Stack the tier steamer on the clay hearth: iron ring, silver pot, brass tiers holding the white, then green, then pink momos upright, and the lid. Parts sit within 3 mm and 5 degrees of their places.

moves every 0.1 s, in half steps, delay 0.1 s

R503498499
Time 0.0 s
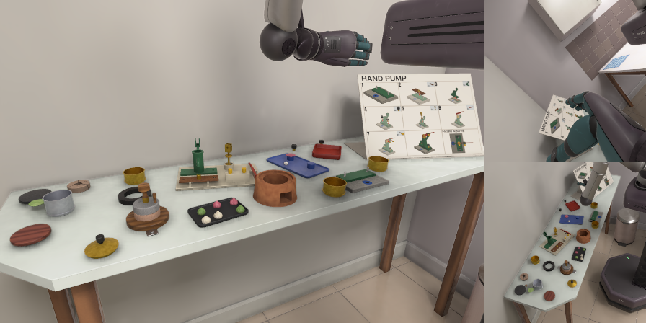C521 R563501450534517593594493467096t515488623i521606624m504606625r487607622l472604602e526415383

Rm500498500
Ri498500500m500481499r500489501l500498501
Ri496500500m500456485r500458494l502476507
Ri495500500m502446462r502437467l506446496
Rm502461457r503451448l507440468
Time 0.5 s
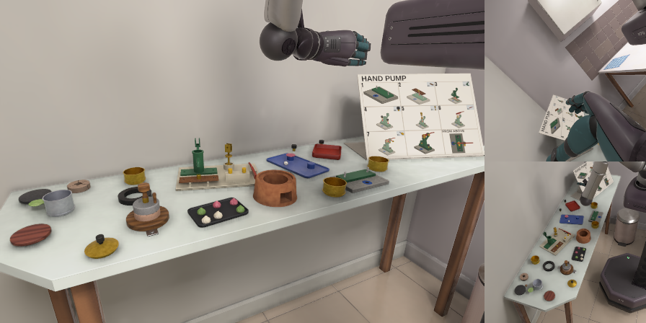C521 R563501450534517593594493467091t515488623i519605624m504582622r487588622l472596606e526415383

Ri498500500m502484471l504464455
Rl501491466
Rm500499494l500501487
Rm500500495r500501495l501500495
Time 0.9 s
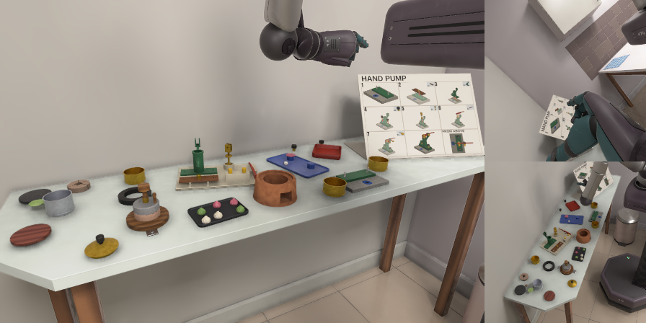C521 R563501450534517593594493467071t515488623i515605624m506544579r490539571l478538565e526415383

R505502498499500502500l501500497
R508510494500502506500
R512522489500508517500
R517540483500514530500
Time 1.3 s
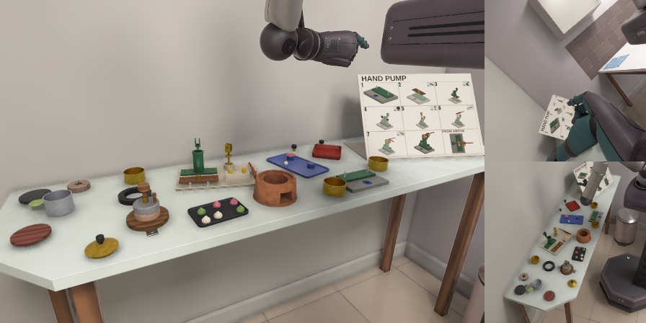C521 R563502450534517593594494467072t515488623i515606624m506544574r490540566l479539560e526415383

R522558474502520543500
R524576462502528556500
R518590449504538567500
R507600437507550577500
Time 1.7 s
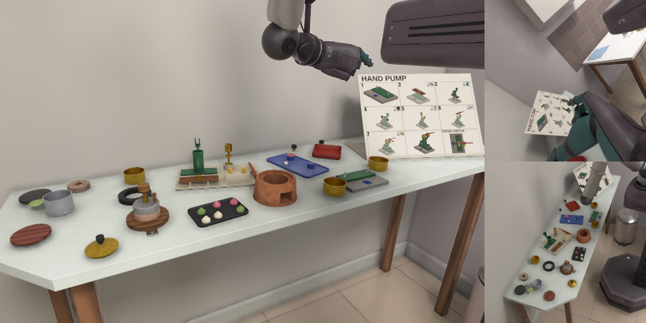C521 R567511446539524589589515457072t515488623i515606624m506544574r490540566l479539560e528414386

R492606427510560586500
R472608418514574592500
R447604416519586598500
R420592419522600601500e556474552
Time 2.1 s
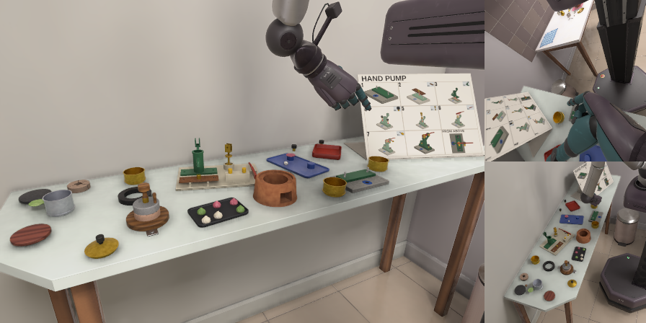C521 R566530434551541576553554435072t515488623i515606624m506544574r490540566l479539560e534411393

R394574429522612601500e564472554
R371552444522624599500e568472554
R357532467521634597500
R353512491517646591500
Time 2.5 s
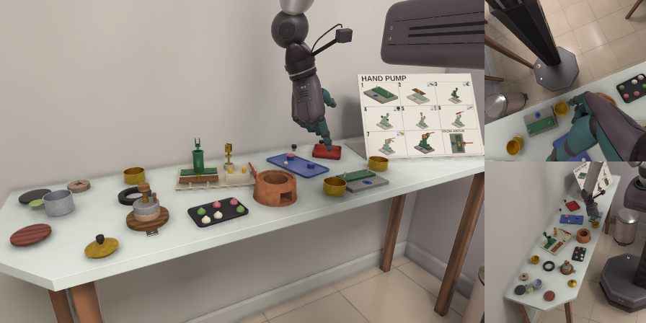C521 R550545420559566547470571437072t515488623i515606624m506544574r490540566l479539560e543407401

R363498515512658585500
R380486538506666579500
R407478560504666573500
R436472579502662566500
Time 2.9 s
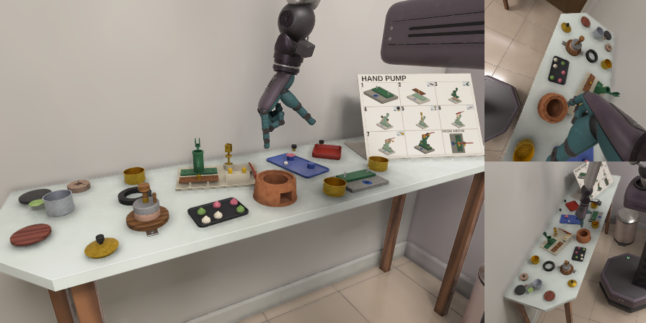C521 R525547418541591505409541504072t515488623i515606624m506544574r490540566l479539560e552404408

R467468592500656559500
R495466598502646556500
R521464597504634548500e547508536
R541466589504620542500e543508530
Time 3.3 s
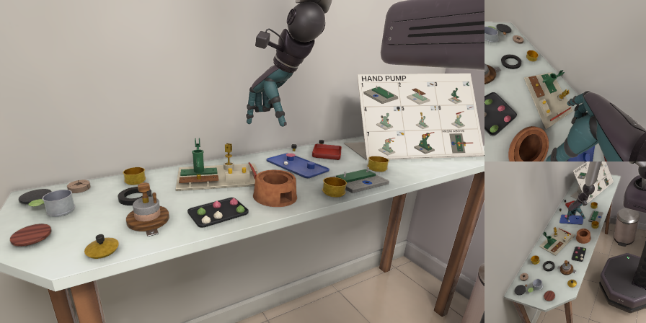C521 R514543433498599486443511581072t515488623i515606624m506544574r490540566l479539560e561405416

R552470576507604534500e536506525
R555476562507588528500e529506521
R552480546507572522500e524506517
R544484532505554515500e518504510
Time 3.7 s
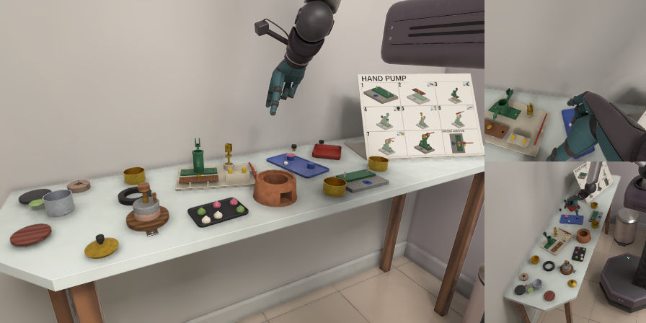C521 R521537447470596500504501600072t515488623i515606624m506544574r490540566l479539560e568406421

R533488522505536510500
R519492511502520505500
hold
hold
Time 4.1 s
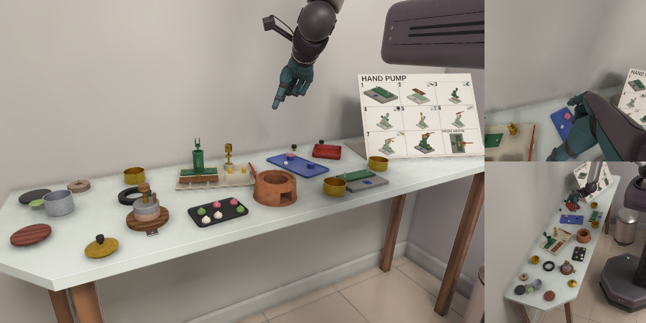C521 R526535452465593511529500596072t515488623i515606624m506544574r490540566l479539560e571406422

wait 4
R505498498
hold
hold
hold
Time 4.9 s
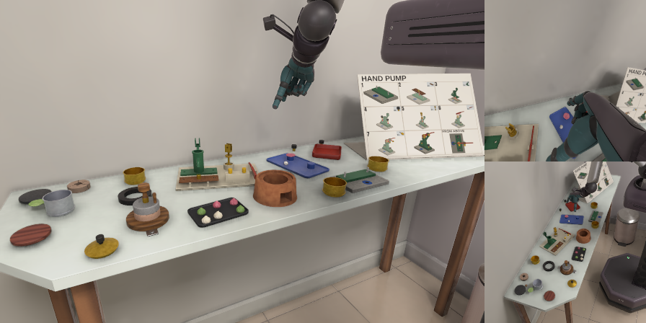C521 R527535452465593511530500595072t515488623i515606624m506544574r490540566l479539560e571406422

B500501500
B499507502
B497517504
B495529507
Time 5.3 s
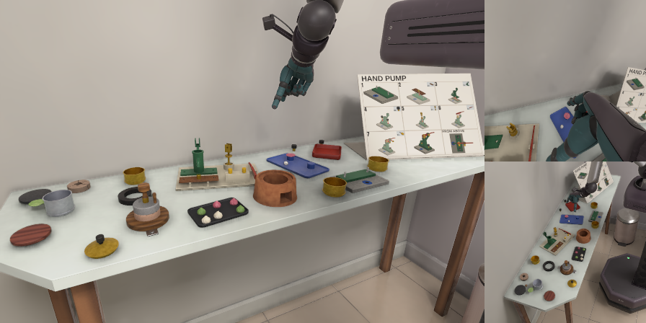C521 R525535452465593511530500595072t515488623i515606624m506544574r490540566l479539560e570406421

B493540510
B491549513
B490555514
B490559515
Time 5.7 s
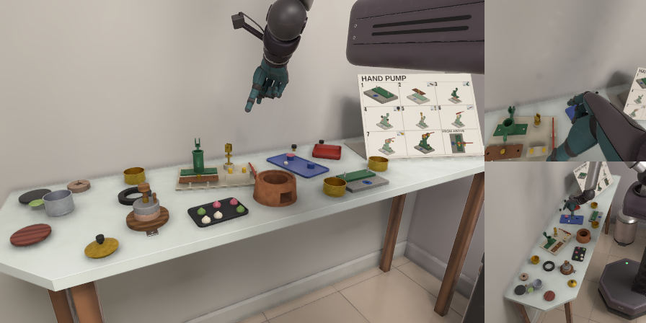C521 R505535440464593510527500596072t515488623i515606624m506544574r490540566l479539560e553406413

B489561516
B489562516
B489560515
B490555514
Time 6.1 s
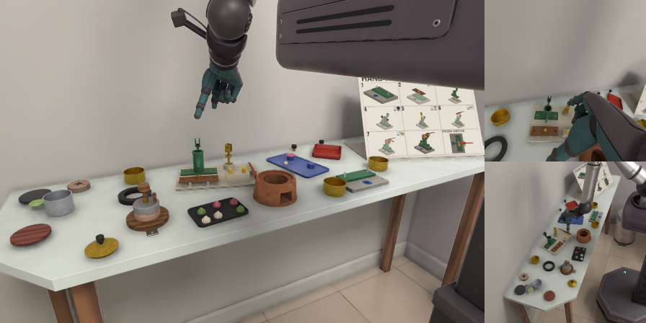C521 R476535422464593508522500598072t515488623i515606624m506544574r490540566l479539560e526406397

B492548512
B494540510
B495530508
B496520505
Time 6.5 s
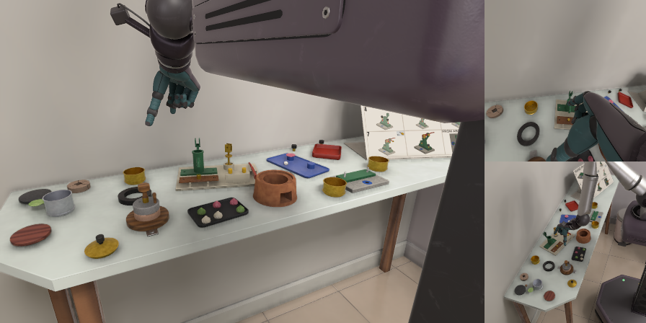C521 R455535408464593507519500598072t515488623i515606624m506544574r490540566l479539560e505406384

hold
hold
hold
hold
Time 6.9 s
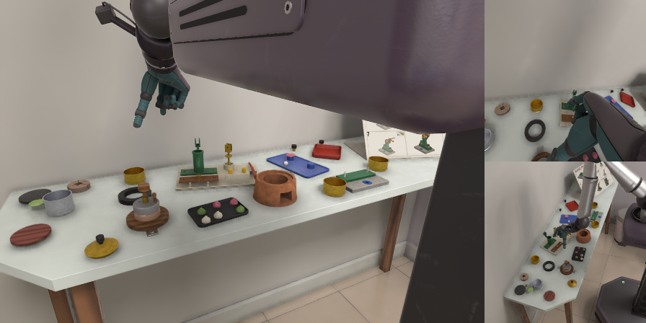C521 R453535406464593507518500598072t515488623i515606624m506544574r490540566l479539560e500406381

hold
hold
hold
hold
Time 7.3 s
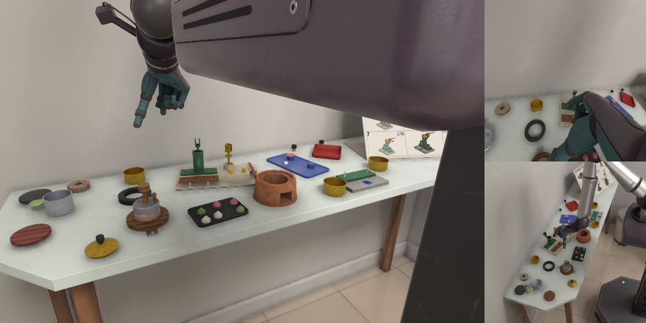C521 R452535406464593507518500598072t515488623i515606624m506544574r490540566l479539560e500406381

hold
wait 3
R493522505
R482548513500498500500
R470578521
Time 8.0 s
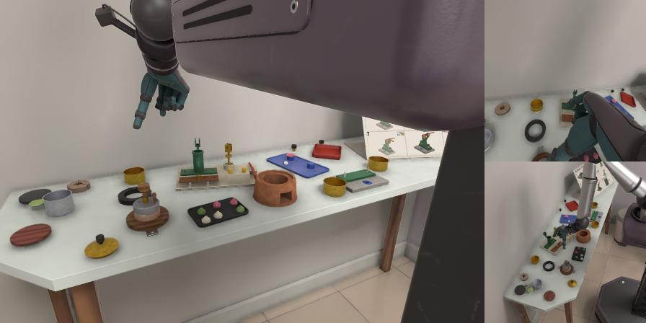C521 R452537406464593507518500598072t515488623i515606624m506544574r490540566l479539560e499407381

R460596527
R454606529500498500500
R456608530502496501500
R462596526
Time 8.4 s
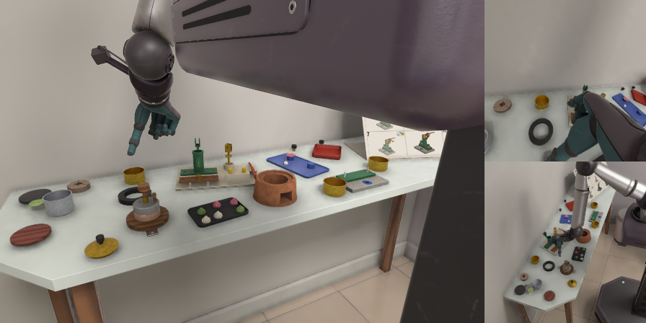C521 R444554411464593506517500599072t515488623i515606624m506544574r490540566l479539560e492422388

R469580522
R479558516
R486540511500498500500
R493522505
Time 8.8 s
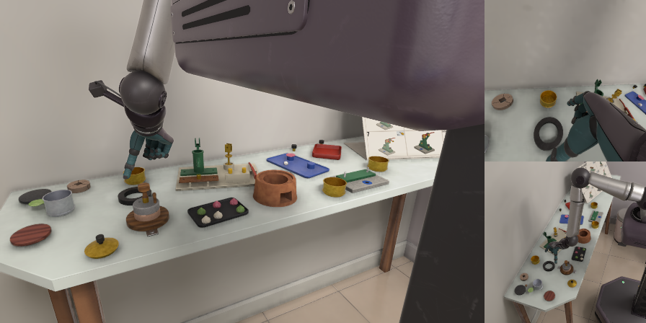C521 R439567415464593506516500599072t515488623i515606624m506544574r490540566l479539560e486437391

hold
hold
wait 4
R496522500
R487546500
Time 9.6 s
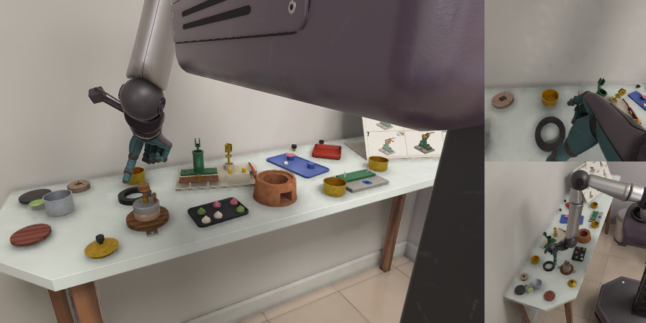C521 R438569415464593505515500599072t515488623i515606624m506544574r490540566l479539560e485440391

R481566502
R481568502
R486558502
R491542500
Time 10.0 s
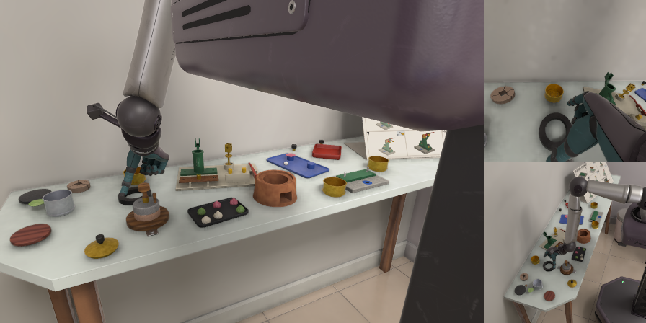C521 R435579416464593505515500599072t515488623i515606624m506544574r490540566l479539560e482449391

R496524500
hold
hold
R503498499
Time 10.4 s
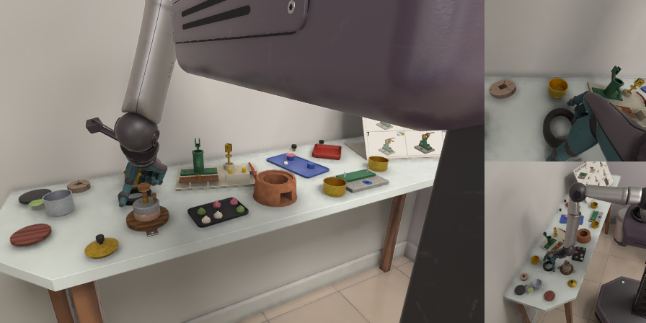C521 R433585416464593505515500599072t515488623i515606624m506544574r490540566l479539560e481455391

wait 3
R503502499
R503504499
R503508499
R503508499
R503508499
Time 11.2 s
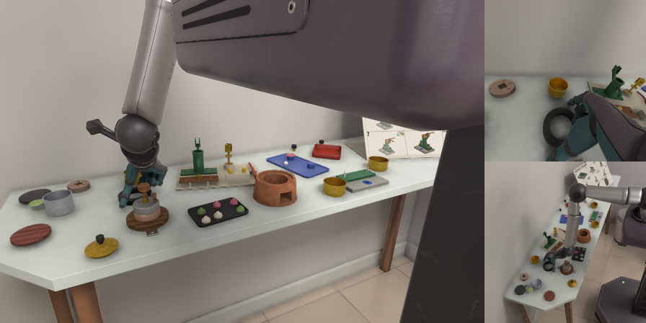C521 R433585416464593505515500599072t515488623i515606624m506544574r490540566l479539560e481456391

R503506499
R501506498
R501506498
R501508498
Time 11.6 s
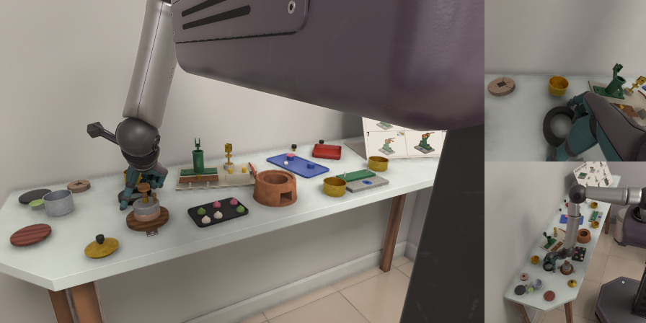C521 R433587416464593505515500599072t515488623i515606624m506544574r490540566l479539560e481458391

R503498499
hold
hold
hold
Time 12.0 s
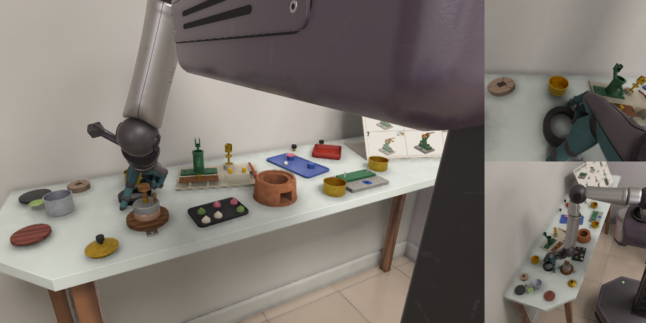C521 R433587416464593505515500599072t515487623i515606624m506544574r490540566l479539560e481458391

hold
Rt499501500
Rt499505501i499495501
R500494500
R502492501t500510502i500494502
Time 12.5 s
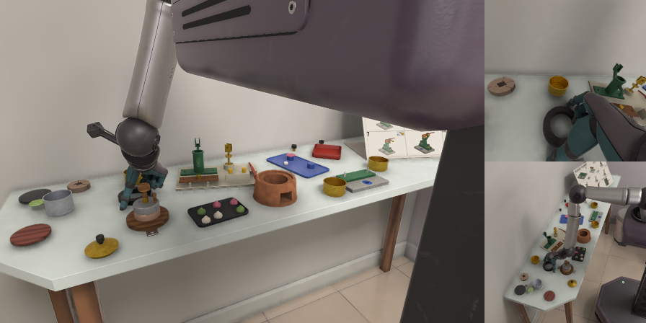C521 R433587416464593505515500599070t515488623i515604624m506544574r490540566l479539560e481457391

R502492501501500503500t500509501i500491501
Rt500507500i500493500
Rt500504500
Rt500505500i500496500
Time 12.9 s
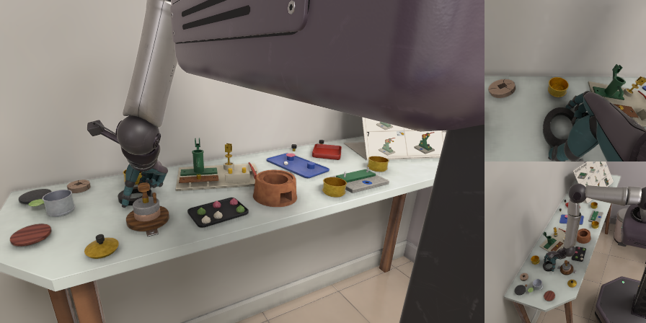C521 R433586416463593506515500599055t515499624i515594625m506544574r490540566l479539560e481457391

Rt500506500i500494500
Rt500501500i500494500
Rt500506501i500495501l500500499
Rt500513501i501488501m500500497r500500497l500500498
Rt500521500i501482500l501500497
Rm500500497r500500497
Ri501482500m500500497r500500497l501500497
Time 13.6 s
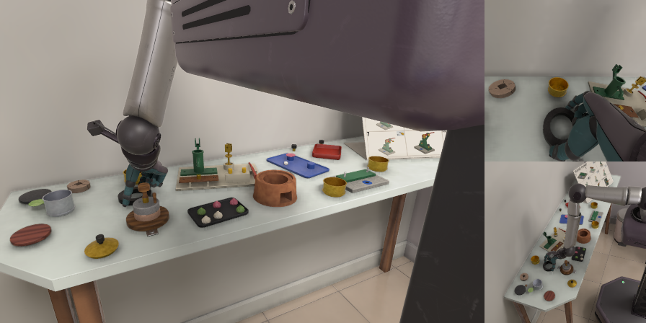C521 R433586416463593506515500599050t515502624i515590625m506544571r490540564l479539557e481457391

Rt501519500m500500497r500500497
Rm500500497r500500497l500500498
Rm500500497r500500497l500500498
hold
R505480498500502500500m500500497r500501498l500501498
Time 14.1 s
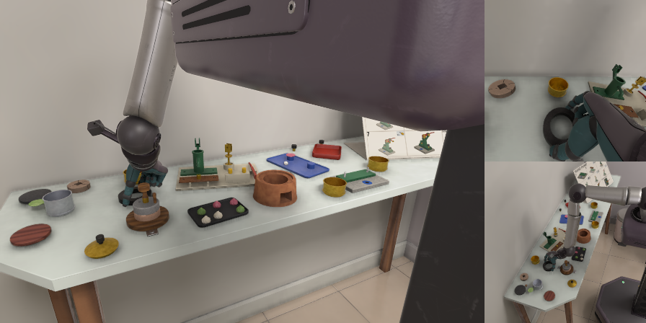C521 R433586416463593506515500599050t515502625i515591625m506544567r491540559l479539554e481457391

R511452496500504500500
R524418496500506500500
R543394495500508500500m500501498r499501499l500501499
R569392492500510500500
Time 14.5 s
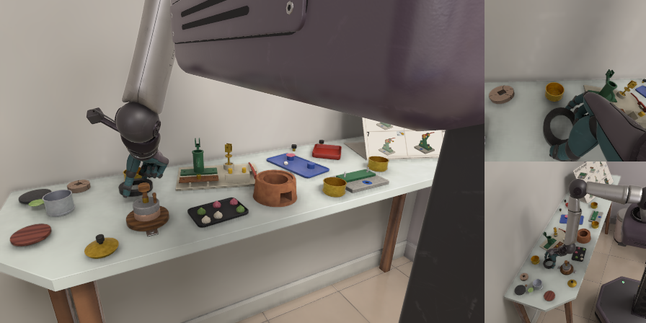C521 R436577416463593507517500599050t515502625i515591625m506544564r491540558l479540552e482450391

R590402489500512500500
R610428486500514500500r500501499l500501499
R622454485500514500500
R631476485500514500500
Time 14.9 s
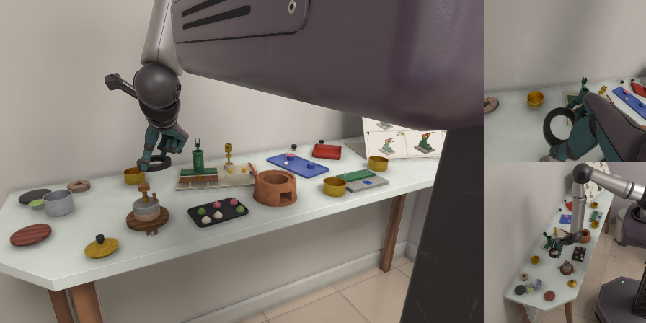C521 R451562414464593509524500597051t515502625i515591625m506545563r490542557l478541551e490433392

R635490485500512500500r500502499
R638496484500512500500
R638498484500512500500e573504532
R636498483500512500500
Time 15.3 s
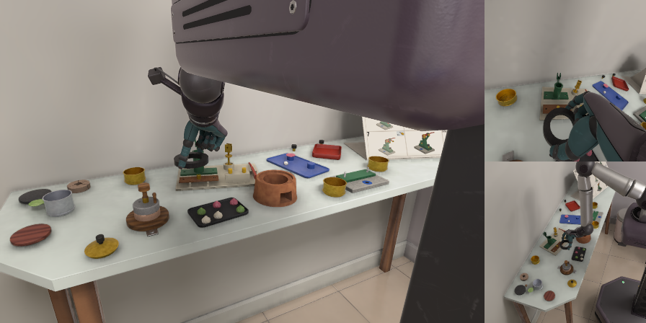C521 R474560412465593512532500595051t515502625i515591625m506545563r490543556l478542551e501430396

R636500483500512500500
R636500483500512500500
R636502483500512500500
R636504483500514500500
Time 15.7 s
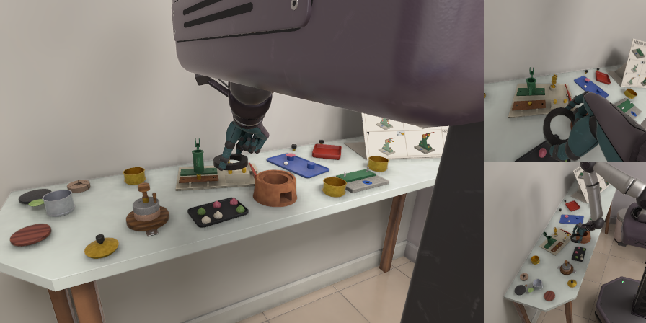C521 R497560409466593515538500592051t515502625i515591625m506545563r490543556l478542551e514431401

R637506481500514500500
R636510483500514500500
R634512482500512500500
R624512484500512500500
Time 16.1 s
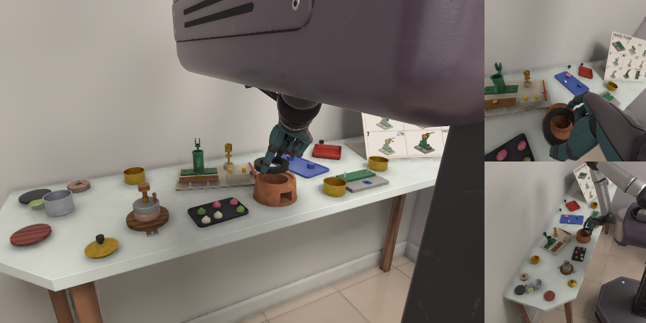C521 R521562407467593517546500589051t515502625i515591625m506545563r490543556l478542551e529434405

R608510485500510500500
R584506488500508500500
R561506490
R535502493500504500500
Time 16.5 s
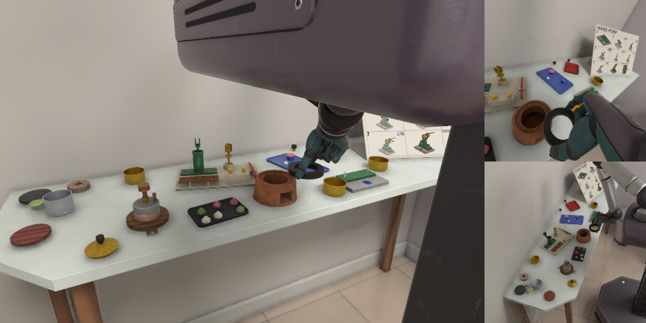C521 R538564405467593519551500586051t515502625i515591625m506545563r490543556l478542551e543438405

hold
R505498498
hold
hold
hold
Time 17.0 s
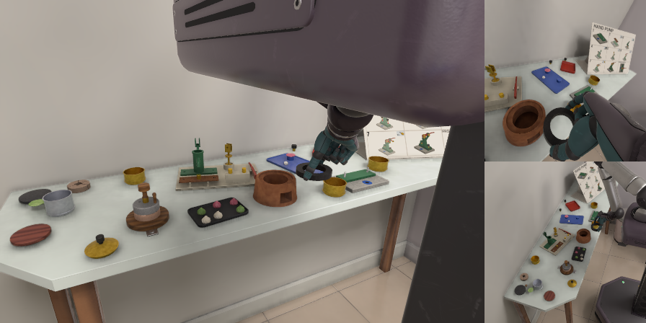C521 R542564404468593519552500586051t515502625i515591625m506545563r490543556l478542551e546439405

hold
hold
R498498499
Rt502519500
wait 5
R478502513
R454506529
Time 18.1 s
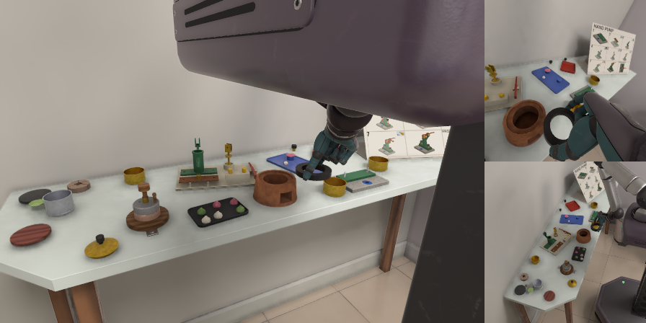C521 R541565405468593519552500585051t515502625i515591625m506545563r490543556l478542551e546439405

R425512547
R410516555
R412518555
R429520543
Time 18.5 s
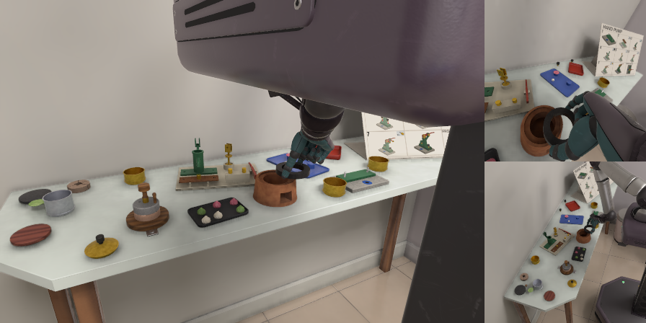C521 R529567413468593519552500586051t515502625i515591625m506545563r490543556l478542551e538438406

R458518526
R481518511
R497516501
R501514498
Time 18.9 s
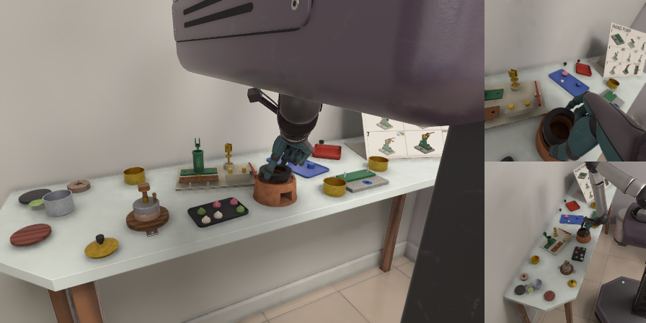C521 R521571418468593519552500585051t515502625i515591625m506545563r490543556l478542551e531440406

R503510499
R501508498
hold
hold
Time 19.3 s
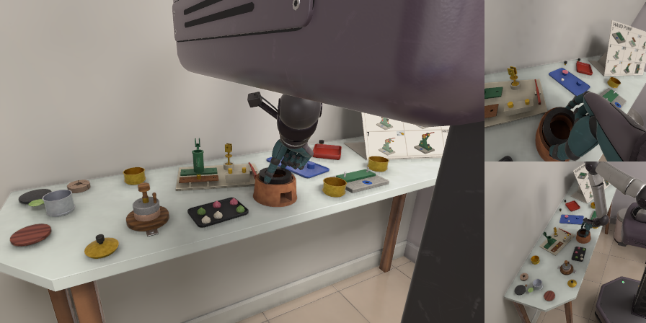C521 R521573418468593520552500585051t515502625i515591625m506545563r490543556l478542551e530443407

hold
Rt500510500i500491500
R501500498t501500500i499500500
R501498498t500498500i500502500
R503496499t500496500i500504500
R502492501t500490499i501510499m500499503r500499502l500499501
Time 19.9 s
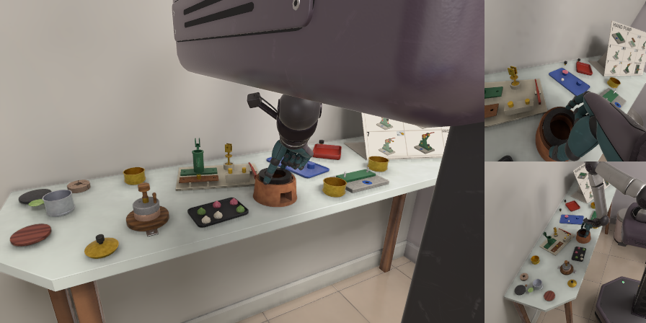C521 R521573417468593520552500586053t515500624i515592625m506545563r490543556l478542551e530443407

R499486497m500499506r500496504l501497503
R489468495t500495500m500500506r500499505l501498505
R472450493501498503500m500500506r500499503
R439440487502496505500m500500505r500501504l500500502
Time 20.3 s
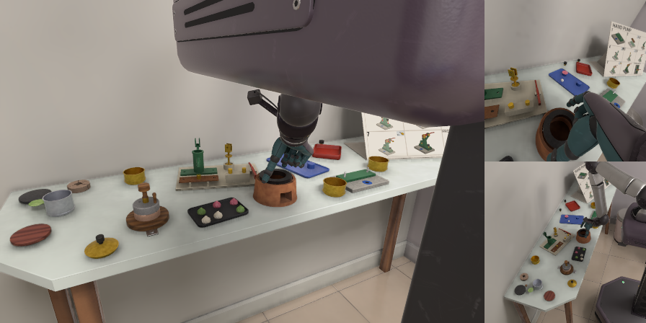C521 R521571417468593519552500585068t515490624i515602624m506544568r490541559l479539554e530440406

R407440480504496506500m500500504r500500503l500500502
R386446474504496506500r500500503
R375452473505496507500l500500502
R373460472504496509500m500500501r500500502
